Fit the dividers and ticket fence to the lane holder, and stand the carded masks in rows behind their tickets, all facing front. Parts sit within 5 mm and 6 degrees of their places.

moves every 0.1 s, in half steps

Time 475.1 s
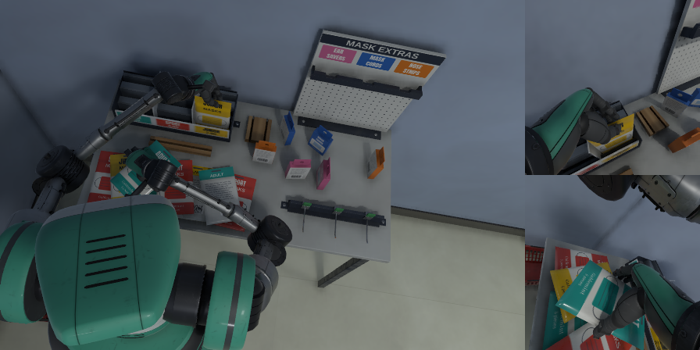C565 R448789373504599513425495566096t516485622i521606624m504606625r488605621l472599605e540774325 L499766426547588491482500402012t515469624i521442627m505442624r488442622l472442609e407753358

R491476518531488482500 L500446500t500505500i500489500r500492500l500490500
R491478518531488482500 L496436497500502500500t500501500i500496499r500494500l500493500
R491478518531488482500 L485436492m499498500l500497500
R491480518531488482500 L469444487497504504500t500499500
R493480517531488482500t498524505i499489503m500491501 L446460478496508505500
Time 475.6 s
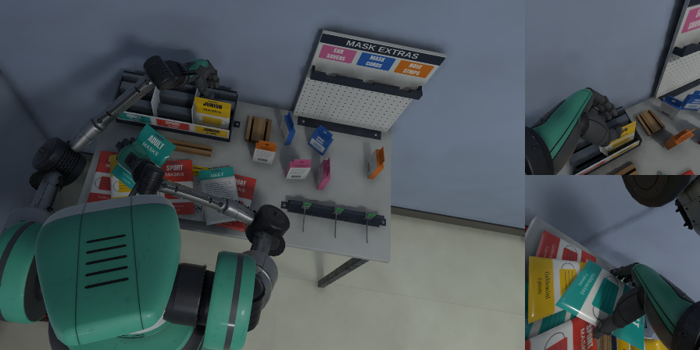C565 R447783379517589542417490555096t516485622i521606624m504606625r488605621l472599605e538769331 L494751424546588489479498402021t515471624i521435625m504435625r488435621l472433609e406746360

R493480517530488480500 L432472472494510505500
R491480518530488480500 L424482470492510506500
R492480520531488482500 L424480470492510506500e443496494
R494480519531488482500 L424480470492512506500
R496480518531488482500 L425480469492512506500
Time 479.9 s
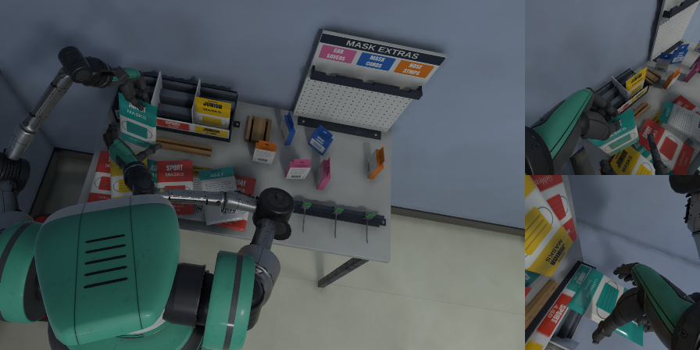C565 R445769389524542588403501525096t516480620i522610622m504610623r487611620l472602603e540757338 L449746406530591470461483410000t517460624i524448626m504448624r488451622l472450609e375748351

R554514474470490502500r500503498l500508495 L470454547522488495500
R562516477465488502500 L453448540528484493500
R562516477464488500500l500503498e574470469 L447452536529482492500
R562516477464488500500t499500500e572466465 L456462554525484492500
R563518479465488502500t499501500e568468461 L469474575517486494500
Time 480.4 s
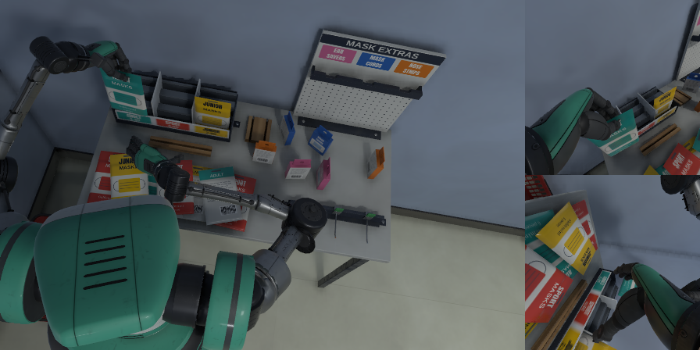C565 R462774381514567573401507513096t515481620i522611621m504612623r487613619l472609599e559751331 L438734421538592496474507404000t517460624i524448626m504448624r488451622l472451609e370745350

R564520480465488502500t500501500 L488488578505492497500
R565520482464490500500 L503500566498498501500
R564520480462490501500 L506502538
R564520480462488501500
R563518479464488500500 Lt500480492i496515494
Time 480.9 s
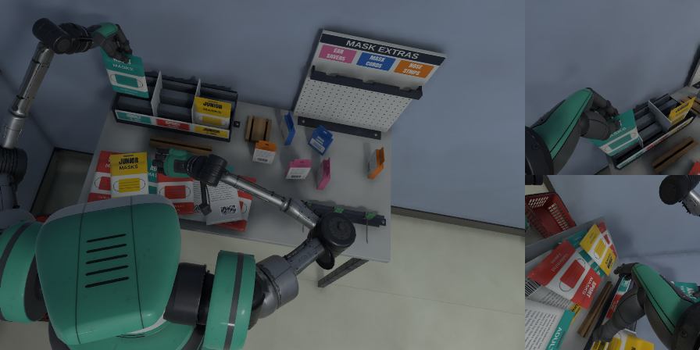C565 R479781375506587548400508499096t515482620i522611621m504612623r487613619l472609599e573744319 L438734432539592497476507403000t517460624i523448626m504448624r488451622l472451609e375742354

R563518479464488500500
R565522482462490501500 L503500501
R565524482462490501500
R562522481465488502500
R561524480464488500500 L499498498
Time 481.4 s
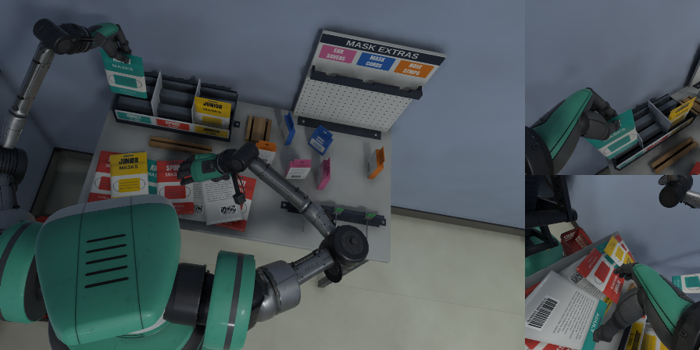C565 R495786368501598518401504486096t515482620i522611621m504612623r487613619l472609599e579741311 L438734432539592497476507403000t515460624i520448626m504449624r488452622l472451609e375742354

R561524480464488500500
R561526482464488500500
R545540488473492500500
R527548491484496499500
R511532495493498499500
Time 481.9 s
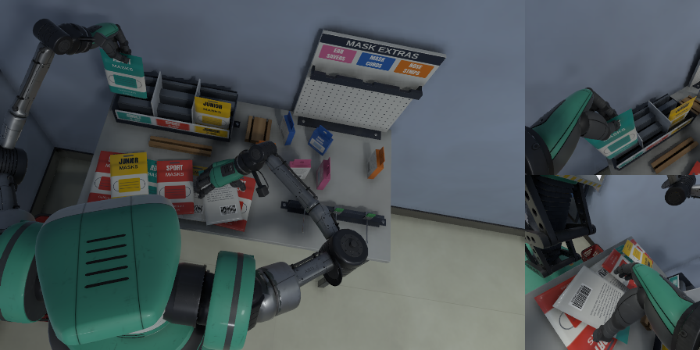C565 R507796364500600495402499478096t515482620i522611621m504612623r487613619l472609599e580743309 L438734432539592497476507403000t515460624i520448626m504449624r488452622l472451609e375742354

R504512498
hold
hold
R497518495 L499504503504498495500
R494536492498502501500e499504498 L499512503508498494500
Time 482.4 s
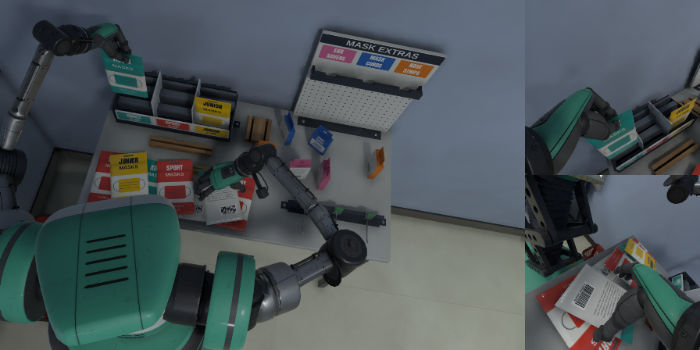C565 R507799363500600495402499478096t515482620i522611621m504612623r487613619l472609599e580744309 L438735433541591500477510403000t515460624i520448626m504449624r488452622l472451609e375743353

R495540494 L498530501506500495500
R499534498t500503502i500497502m500496502r500496502l500494504 L500546500
R502526499t500508504i499492504m500491503r500490503l500490506 L503564501
R500514500t500512504i499487504m500487502r500487502l500489506 L504572500e485530479
R502510499t500507502i500492502m500487502r500489501l500491504 L503566501
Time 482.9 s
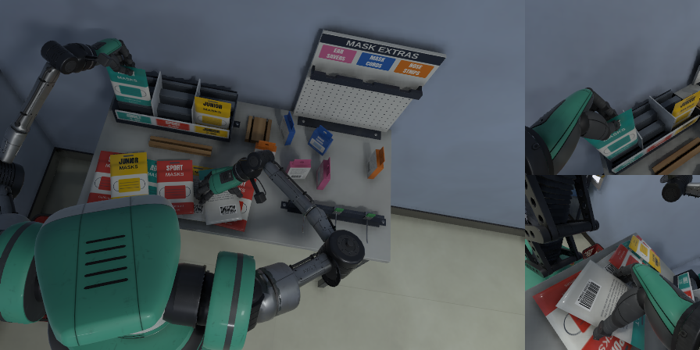C565 R506805363498600494402497479096t515484621i521605624m504607624r487605621l472598606e579746309 L438750432542591501477512403000t515460624i520448626m504449624r488452622l472451609e371750348

Rt500502501i500501500r500504500l500492503 L501554502
R504512500i500503499 L501544502
R504516500t499507502i500500499m500496501r500497501l500506498 L501538502
R504518498t500516504i500495501m500494502r500499500 L501536502
R504520498t500524506i500493502m499491502r500498501 L500538504
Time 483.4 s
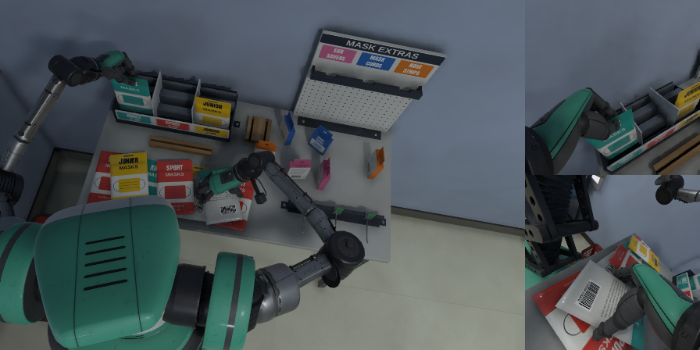C565 R506805363497600495402496479096t516483621i521606624m504606624r487606621l472599605e579746309 L438761432542591502477512403000t515460624i520447626m504449624r488452622l472451609e370755345

Rt500527505i500491502m500490502r500496501 L499542503
Rt500527506i500489503m500488502r500496501 L501538502
Rt500527506l499500500 L501530502
L502520504
L501512502
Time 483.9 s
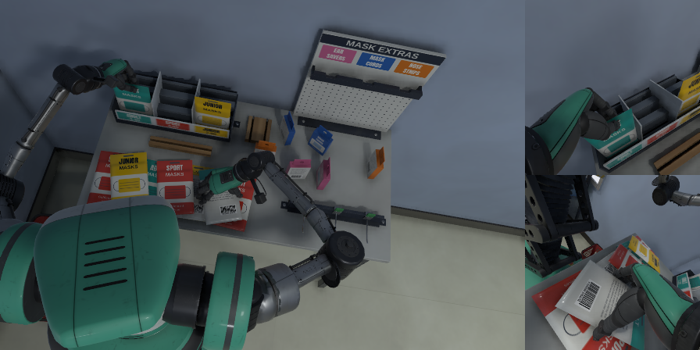C565 R506805363498600495402496479096t516484622i521605624m505605624r487605622l472597606e579746309 L438769433542591502477512403000t515460624i520447626m504449624r488452622l472451609e370759343

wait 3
L502504504t500490497i500508497m500501500r500501499
L502506504t499500500i500501500m500501500r500501500
L502504504t500501500i500499500m500499500r500499500l500499500
Lt500501500i499499500m500498500r500498500l500498500
R504514498 L502498504t500501500i500495501m500497500r500497500l500497500
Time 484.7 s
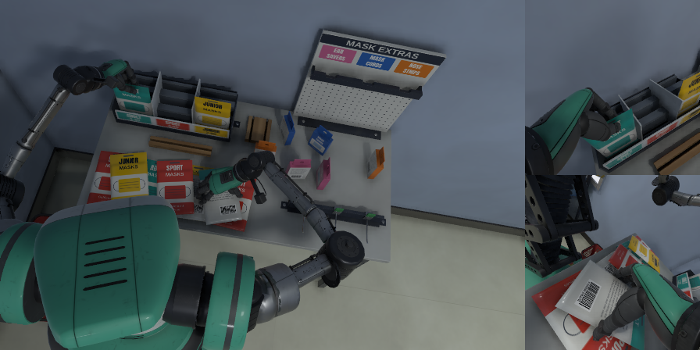C565 R506805363498600495402497479096t515484622i521605624m505605624r487605622l472597606e579746309 L438769432542591502477512403001t515464625i520448626m504447624r488450621l472449609e370759342

R504504498 L501492502t500501499i500495500m500496500r500496500l500496500
R504482498 L501470502t500508499i500491498m500491500r500489500l500487500
R502456499501500497500 L500444500t500509500i500491499m500491501r500491500l500489500
R494438501507494505500 L503422496502502499500t500506500i501488500m500493501r500492500
R487438500514486513500t500521503i500494501m500491500r500498500l501500500 L503416489502506499500i501494500r500494500l500494500
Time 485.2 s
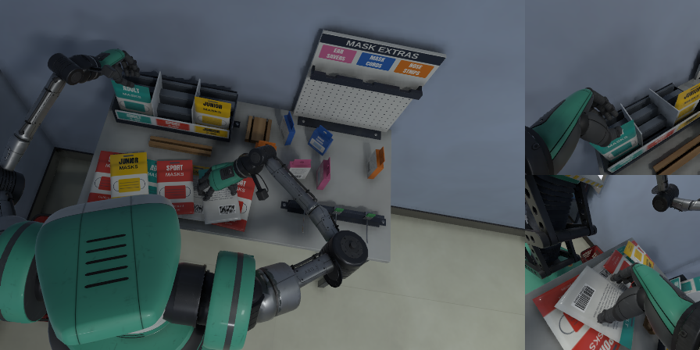C565 R505796363496600498403495476069t516509627i521591628m504594626r487603622l472597606e580744308 L439756433542591502476513404021t515471624i520435626m504437625r488438621l472436609e370755345

R483452502520480517500t500511500i500498500m500494499r500498500l501498501 L510438477501518497500
R481466503522478520500t500484497i500512497m500499500r500500499 L516468465503530496500m500499500
R487484502514486513500t500486497i500509497m500498500r500495500l500496502 L511490474503522496500
Rt500493497i500503497r500489500l500496502
R498500501t500498499 L501500497500502500500
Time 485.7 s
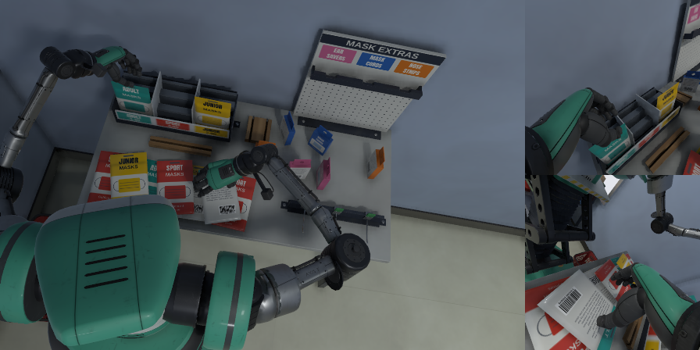C565 R502790364485598508408489463073t515503625i520592627m504589625r487593622l473592608e581743307 L441750427544590497462515409021t515471624i521435625m504435625r488435621l472433609e370753346

Rt500502499i501497498r500496500 L500500500
Rt500504500i500505500m500499500r500498500
Rt500498500i500503500m500504500r500503500l499505498 L500498500
R502504499496504497500t500491500i500506499m500510500r500508500l500508497 L504496491502506499500
R506512499492510493500t500485499i500509499m500515500r500513500l499512495 L510494479503514496500
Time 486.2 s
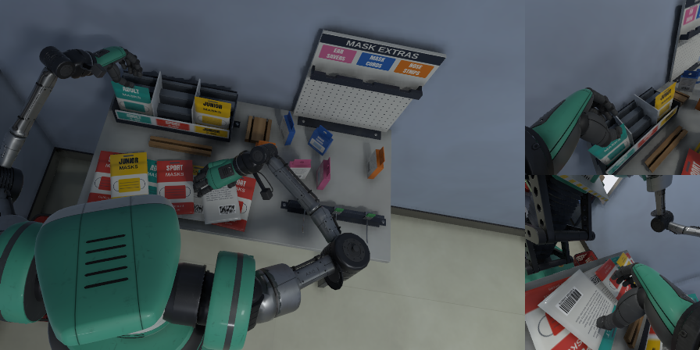C565 R502790364486599507407489466085t515497625i521597625m504596625r487597622l473595607e581743307 L442749426544589496459516410021t515471624i521435625m504435625r488435621l472433609e370753346

R513520500487516489500t500484496i500514496m500517498r500514498l500511494 L513490469503524496500
R516524501485520483500t500488496i500511496m500513497r500513496l499513492 L517488462504532495500
R515524499485520483500r500508497l499509494 L521486458504536494500
R513520500486516487500l499508495 L520484456504536494500
R509512500492510493500t500499499l499506496 L520482456504536495500
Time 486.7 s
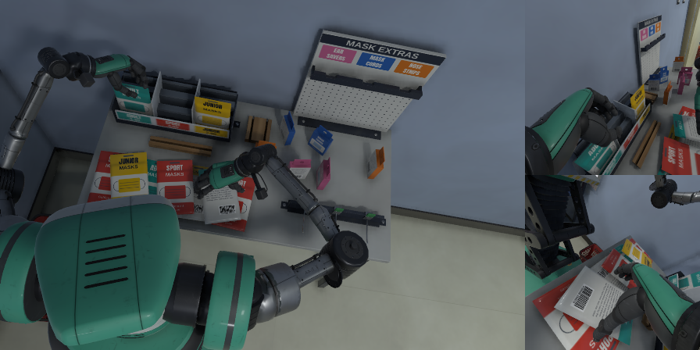C565 R506796364499600495402499482096t515483621i521611621m504612622r487612619l472608600e580744308 L447745415546588486436522427021t515471624i521435625m504435625r488435621l472433609e371755346

R502504499l499504497 L521484458504536495500
Rl500500499 L521484458504536494500
Rl500499501 L520484456504536494500
R500500500 L522484455504536495500
L521484458504536495500
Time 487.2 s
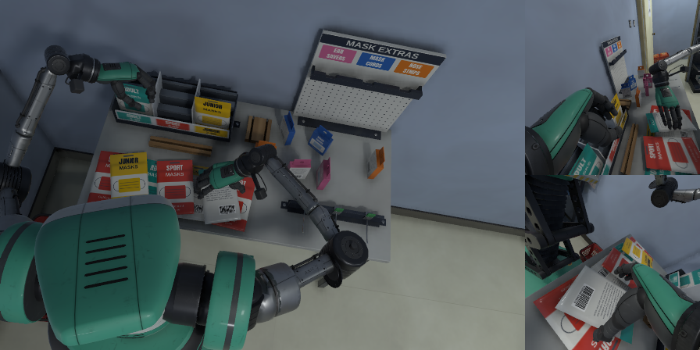C565 R506797363500600495402499483096t515482620i521611621m504612622r487612619l472610599e580744308 L452741402544586475416529453021t515471624i521435625m504435625r488435621l472433609e374755348

L521484458503536496500
L523484457503536496500
L523484457504536495500
L521484458504536494500
L522484455504536494500
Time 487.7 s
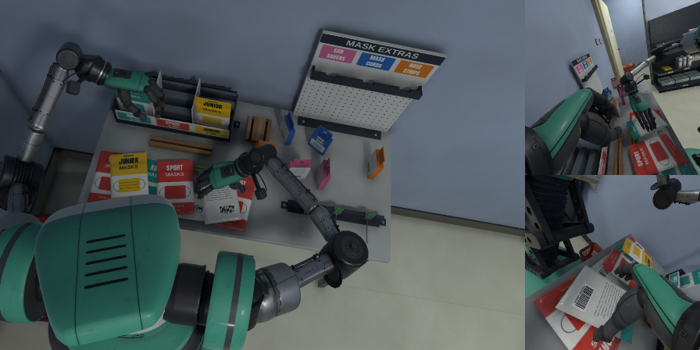C565 R506797363500600495402499482096t515482620i521611621m504612622r487612619l472609599e580744308 L458737391538586464407534485021t515471624i521435625m504435625r488435621l472433609e381755352

L522484455504534495500
L522484455504534495500
L523484457503536496500
L523484457503536496500
L522484455504536495500
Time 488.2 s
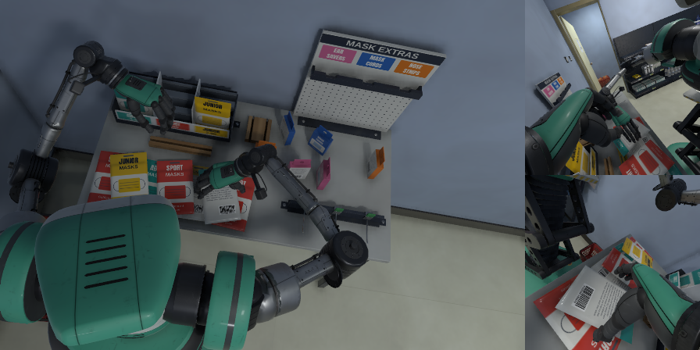C565 R506797364500600495402499482096t515482620i521611621m504612622r487612619l472609599e580744308 L464732378528586457409538517021t515471624i521435625m504435625r488435621l472433609e390753355

L518486461504532495500e522486511
L516488469503524496500e507480510
L509492482501514497500e499484507
L503496492
hold
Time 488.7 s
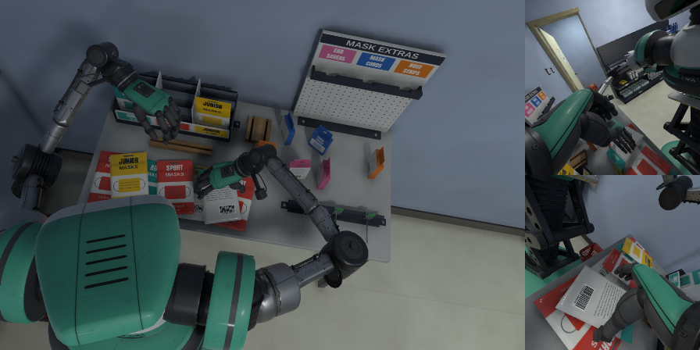C565 R506797363500600495402499482096t515482620i521611621m504612622r487612619l472609599e580744308 L467730373524586455414540531021t515471624i521435625m504435625r488435621l472433609e392750357

hold
R499518498
R498536496498498501500
R496540497
R497536499t500502502i500497502m500497502r500498501l500494504
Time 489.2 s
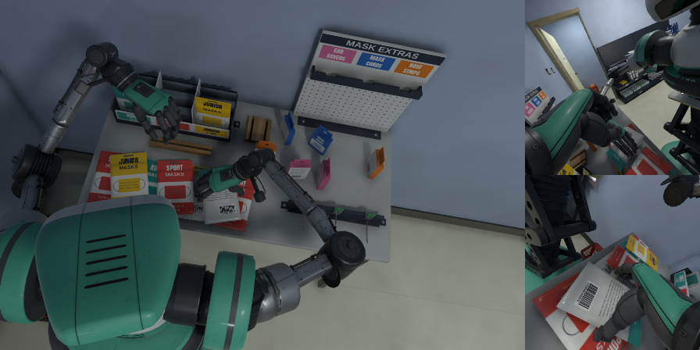C565 R506803363499600494402498482096t515482620i521611621m504612623r487612619l472609599e579746308 L467730373524586455414540531021t515471624i521435625m504435625r488435621l472433609e392750357

R500526500t500508504i500492504m500491503r500492503l500490506
R502514499t500513504i500487504m500487502r500488503l501488507
R502510499t500509503i500492502m499487502r500490502
Rt500503501i500501500r500504499
R504512500i500503499m500504500r500499501l500503498
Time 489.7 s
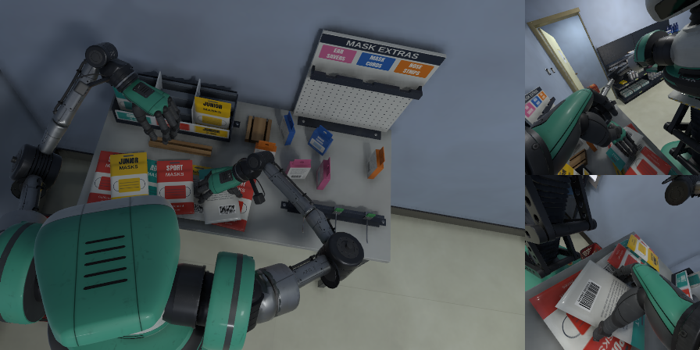C565 R505805363498600495402497481096t515483621i521607624m504606624r487607621l473596606e579747308 L466730372524586455414540531021t515471624i521435625m504435625r488435621l472433609e392750357

R504516500t500512504i500497501m500503500l499506497
R502518499t500520505i500492502m500499501r501495501
R502518499t500526505i500489503m499496501
R502520499
Rt500527506i500489504m499495502r500495501l500499500
hold
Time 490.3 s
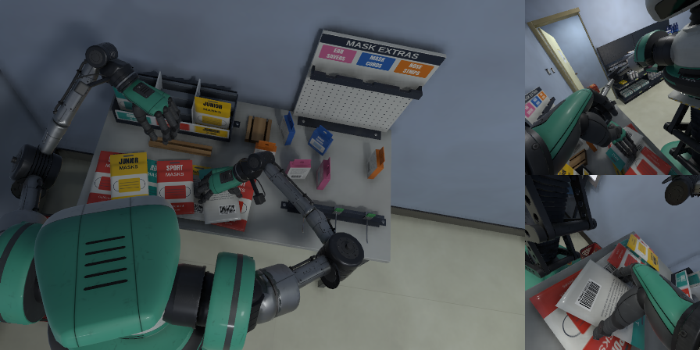C565 R505805363498600495402497481096t516484622i521606624m505607623r487606621l472602604e579747308 L466730372524586455414540531021t515471624i521435625m504435625r488435621l472433609e392750357

hold
R502516499
R502510499
R502508499
R501502497
